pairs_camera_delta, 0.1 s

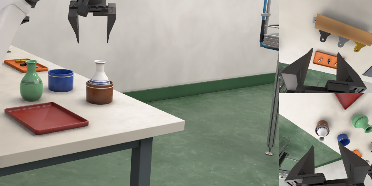R -126 -147 1257, -2 85 52, -100 1 -6, 75. L -486 -189 1571, -5 97 23, -66 -20 72, 75. Camera 374, 5 -96 -26

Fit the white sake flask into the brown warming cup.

R: position x=-1 y=+0 z=-1 rotation rx=-0.2 ry=+0.0 rz=+0.1
